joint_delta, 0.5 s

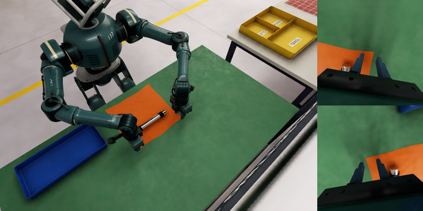R joints 92 22 -94 65 -86 87 -46, 578 -136 899, 0 1 -100, -100 1 0, 36. L joints 92 23 -94 66 -88 88 -47, 576 145 894, 0 1 -100, 100 -1 0, 36. Torso joints 330. Base. Camera 944 -257 1755, -46 33 -82, 61 79 -2

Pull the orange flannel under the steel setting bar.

R476490492491488475502500 L475496491501487475507500 B500500500
